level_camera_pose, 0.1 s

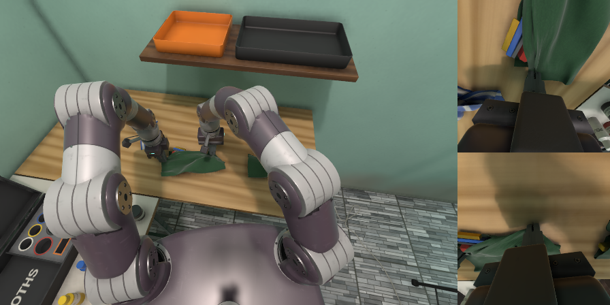R -67 686 469, -1 100 0, 100 1 0, 2. L -268 686 431, 0 100 -1, 6 -1 -100, 2. Base. Head -6 56. Camera 1460, 0 83 56, 100 0 0
R483671367499600500600501500002 L433672358500600499506499400002 B500500500 E500500

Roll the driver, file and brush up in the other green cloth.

R484672367499600500600501500000 L433672357500600499506499400000 E501500
